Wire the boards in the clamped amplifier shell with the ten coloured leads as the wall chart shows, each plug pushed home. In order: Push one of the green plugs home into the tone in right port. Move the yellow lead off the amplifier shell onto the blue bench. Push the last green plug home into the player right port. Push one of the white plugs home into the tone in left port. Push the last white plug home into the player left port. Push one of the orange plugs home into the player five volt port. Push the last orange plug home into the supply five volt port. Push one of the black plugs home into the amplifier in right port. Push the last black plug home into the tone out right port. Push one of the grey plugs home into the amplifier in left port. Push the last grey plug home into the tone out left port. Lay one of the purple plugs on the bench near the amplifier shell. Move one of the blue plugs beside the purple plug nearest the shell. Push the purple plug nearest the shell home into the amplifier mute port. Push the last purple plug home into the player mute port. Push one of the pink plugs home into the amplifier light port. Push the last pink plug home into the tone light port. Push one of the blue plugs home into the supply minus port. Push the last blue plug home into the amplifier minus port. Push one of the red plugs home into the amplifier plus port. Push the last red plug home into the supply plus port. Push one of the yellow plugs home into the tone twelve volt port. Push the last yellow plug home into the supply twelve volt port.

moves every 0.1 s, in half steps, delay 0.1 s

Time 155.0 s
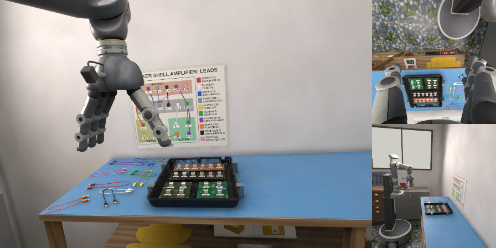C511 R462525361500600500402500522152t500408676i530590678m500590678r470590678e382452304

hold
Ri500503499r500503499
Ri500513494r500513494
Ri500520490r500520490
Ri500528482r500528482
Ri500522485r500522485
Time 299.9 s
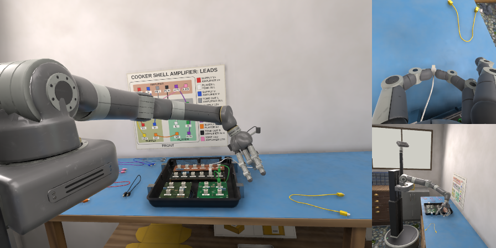C511 R570594463548582469457492410005t500484658i530604672m500512660r470602673e454515435

hold
R494490498503504503500t500504497i500499501m500493496
R488480498507510509500t500505497i500497502m500492496r500497501
R477468494512516515500i500495503r500496502
R468458489519522519500i500495503r500496502
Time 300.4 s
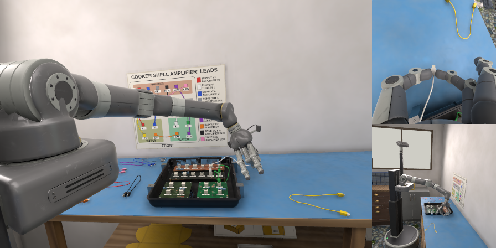C511 R568591463543585470452493412005t500484658i530601673m500512660r470599674e454512436

R455446489527530526500i500496502r500497502
R443438486531536532500t500507496i500497501m500490494
R438438483532540535500t500508495m500488493r500498501
R433446481534542535500t500509495m500486492e511402487
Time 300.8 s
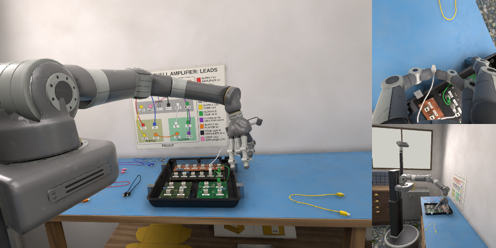C511 R557579460519597482434499425005t500485658i530595676m500512660r470596676e454494437

R426458480535542538500t500510494m500485491e507408481
R421470478537542539500t500511493m500483490
R417482477535540538500
R413496476534540537500
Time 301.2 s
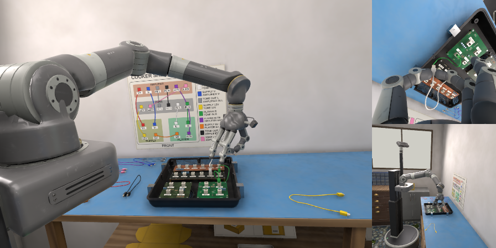C511 R540571456491599509414497450004t500485658i530595676m500512660r470595676e454473434

R412508478534538535500
R414518478533536533500
R426532480529530527500
R438546484522522521500
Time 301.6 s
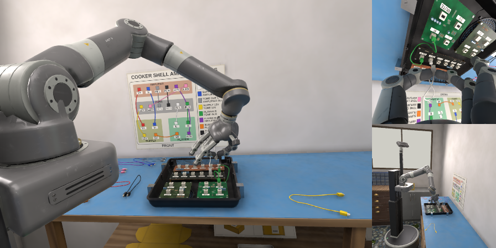C511 R521574452475589538405485473004t500485658i530595676m500512660r470595676e455458428

R453554488514514515500e523518500
R469554491509510510500e519530507
R483552494t500510494i500499501m500486492r500499500
R492544497t500506496i500498501m500491495r500498501
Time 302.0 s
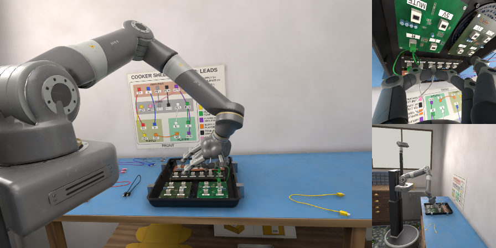C511 R512585450472582550404478482004t500485658i530595676m500512660r470595676e459460427

R496532499t500506497m500491496r500499500
R500520500i500499500
R501510498i500501500
R501504498r500501500
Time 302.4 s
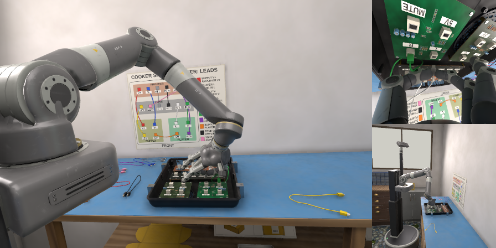C511 R511591450471582550404478481004t500485659i530593677m500512661r470593676e462465429

hold
hold
hold
R500510500
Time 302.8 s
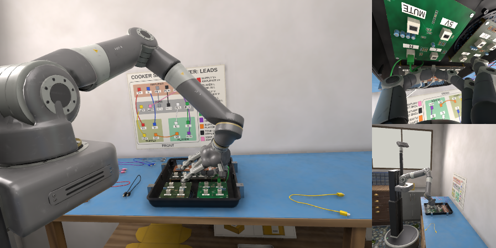C511 R511592450471582550404478481004t500485659i530595677m500512661r470594676e462466429

R499520497
R499520497500502500500
R501514498500500500500t500507496m500489494
R499506496494492498500t500508495m500488493
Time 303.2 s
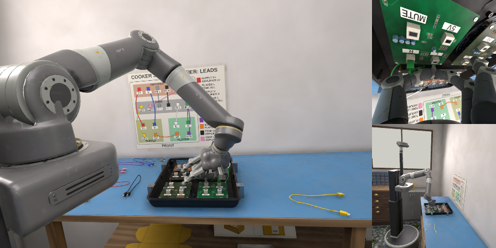C511 R511595450472582550404478482004t500485659i530595677m500512661r470594676e462468429

R501500492487484495500t500509495m500486492
R501496492483480494500t500510494m500484491
R502494494481480493500t500511493m500483489
R505496493482480491500t500512493m500482489
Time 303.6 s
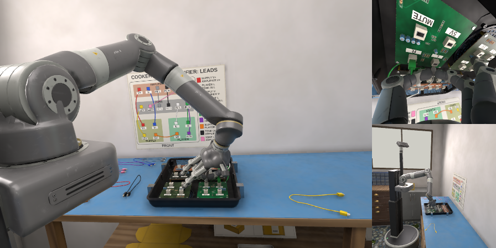C511 R511595448470587540406479473004t500485659i530595677m500512661r470594676e459469431

R505496493484480492500e467520516
R503496492484480492500e468518514
R502496494484480490500
hold
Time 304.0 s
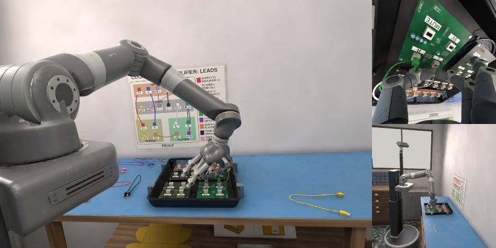C511 R512594447471593521410481460004t500485659i530595677m500512661r470594676e452473434

hold
R501500498
hold
R498500499500500500500
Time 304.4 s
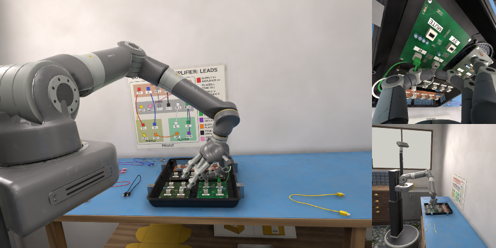C511 R512594446472594518411482458004t500485659i530595677m500512661r470594676e450474435

hold
hold
R500494500504500501500
R502490501508502503500
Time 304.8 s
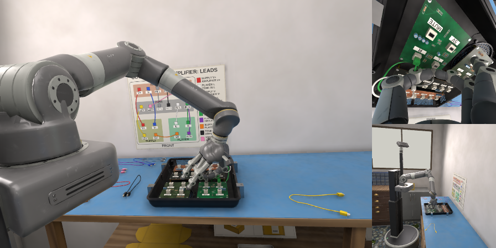C511 R512594446472594518411482458004t500485659i530595677m500512661r470594676e450474435

R500484500507520498500t500511493m500483490
R497480497505540493500t500508496i500499500m500488494r500499500
R493484495503548491500t500507496m500490494
R491494490501548490500t500508495m500488493e451480502
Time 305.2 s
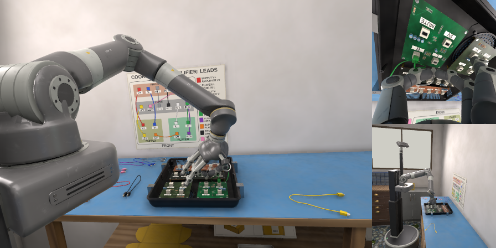C511 R512591446477594526405485471004t500485659i530594677m500512661r470594677e448468433

R491502484500548489500t500509495m500486492r500501500
R489504483500544489500t500510494i500501499m500484491
R493502489498526493500t500511493m500483489
R498500495499508497500t500512492m500481488
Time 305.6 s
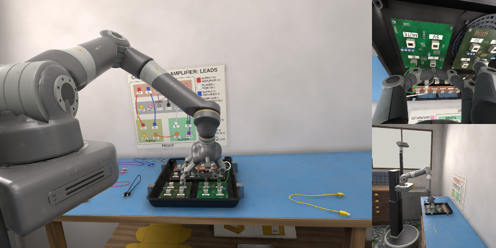C511 R510591443496595532401493509004t500485659i530594676m500512661r470594676e437464434

Rt500511493m500483490
Rt500508495i500499501m500488493r500499500
Rt500506496m500490494
Ri500500501
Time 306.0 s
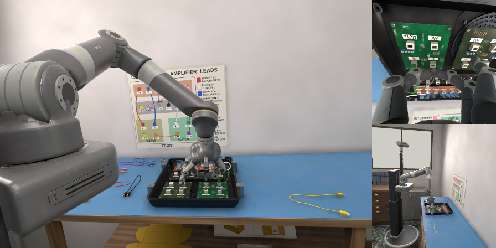C511 R510591443498595532401494511004t500485659i530594676m500512661r470594677e436464433

R502500501r500501500
R501504503
R501508504
R501508504
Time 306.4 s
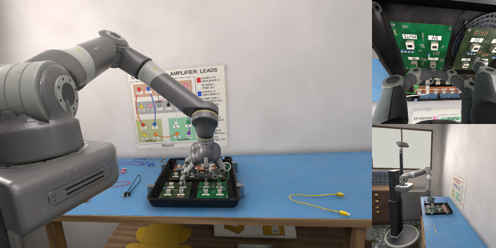C511 R510592443497595532401494511004t500485659i530595677m500512661r470595677e436464434

R502506501
R500506500
R500506500
R500504500
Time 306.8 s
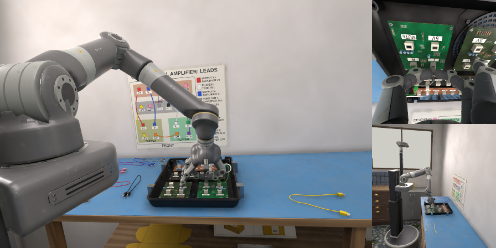C511 R510593444497595532401494511004t500485659i530594677m500512661r470595677e436465434

R500504500
Rt500507496i500500499
Rt500508495m500488493
Rt500509495m500486492
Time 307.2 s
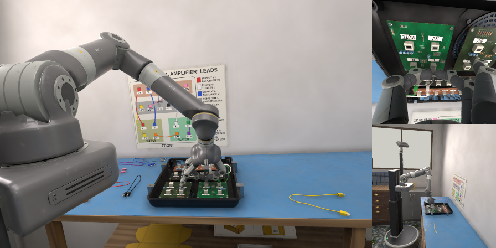C511 R510593444497595532401494511004t500485659i530594677m500512661r470595677e437466434

Rt500510494m500485491
Rt500511493m500483490
Rt500512493m500481489
R500502500497500501500
R498502499485500501500
R497504501472502501500
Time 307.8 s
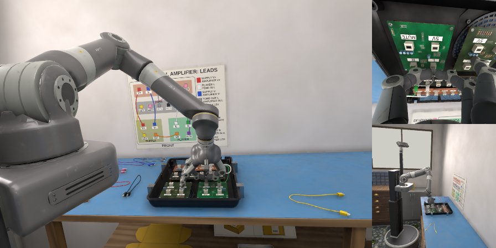C511 R510593444497595532401494511004t500485659i530594676m500512661r470595677e437466434

R499504502466502499500
R498504499466500499500e466534511
R498506499472500501500
R498506499478500501500
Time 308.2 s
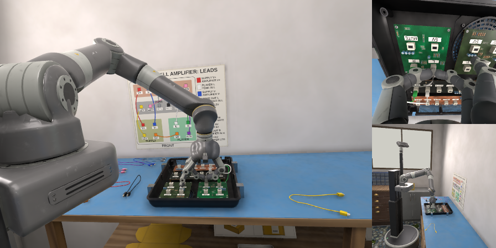C511 R510593444498599510401496512004t500485659i530594676m500512661r470595677e430470436

hold
R499508497
R499508497498500499500
hold
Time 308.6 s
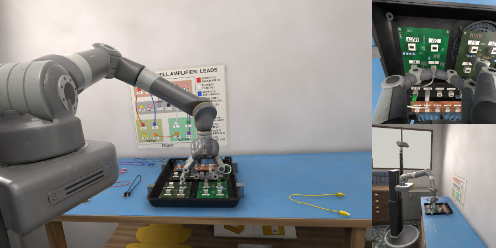C511 R510593444497600501401497513004t500485659i530594676m500512661r470595677e428473437

hold
R498510493t500517489i500501500m500475484r500501499
R497512490t500518488m500473482
R496516492m500473481
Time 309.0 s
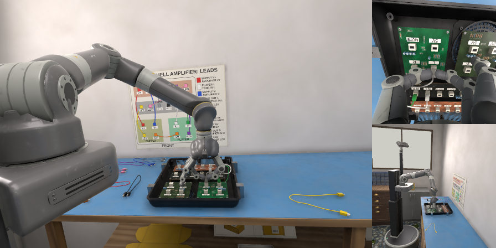C511 R510594443498600501401498513004t500485659i530595676m500512661r470595677e428473437

R497516497i500499500r500499500
R499518497r500499500
R499518497
Rt500518488
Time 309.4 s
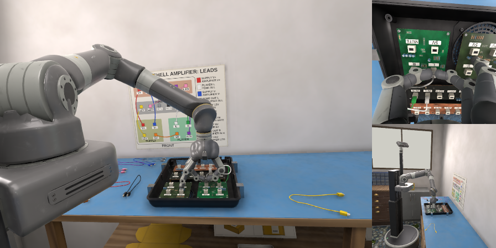C511 R510595443498600501401498513004t500485659i530595676m500512661r470594676e428474437

R498514499
hold
hold
R500504500
R500498500500500500500r500501500
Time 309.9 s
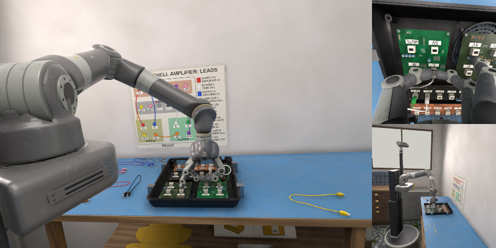C511 R510595443498600501401498513004t500485659i530595676m500512661r470594676e428474437

R500496500t500513491i500508497m500480486r500508497
Rt500504496i500516491m500493494r500520489
Rt500497499i500522487m500504499r500522487
Rt500496499m500505499r500519487
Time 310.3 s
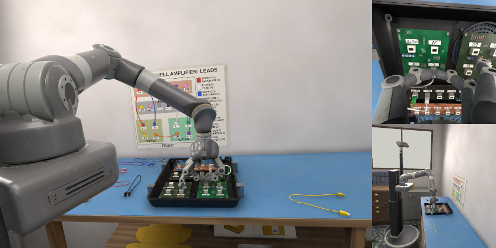C511 R510595443498600501401498513004t500485659i530602673m500512661r470602673e428473437

Rt500495500i500513491m500506500r500514489
Rt500497500i500510492m500503500
Rt500499500m500501500
hold
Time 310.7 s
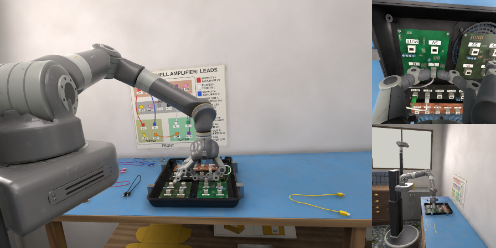C511 R510595443498600501401498513013t500481658i530621660m500517660r470623659e428473437

R501494504499500502500
R501488509
R501488509499500502500
R500492506
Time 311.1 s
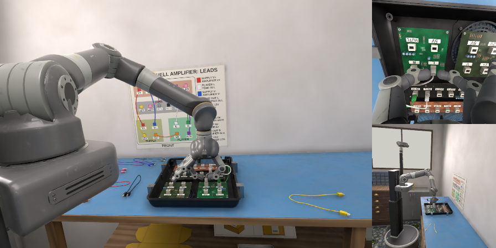C511 R510593444497600501401497513013t500481658i530625657m500517660r470624657e428472437

R501498504499500502500
hold
hold
Rt500505500m500496500
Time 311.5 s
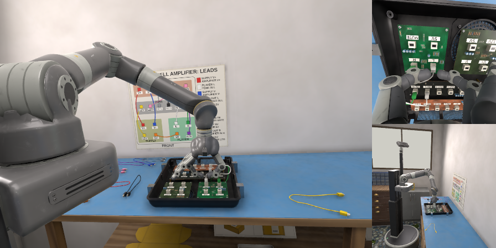C511 R510592445496600500401496513013t500481658i530625657m500517660r470624657e429472436

Rm500495500
Rt500505500m500495500
Rt500504500m500495500
Rt500504500m500495500
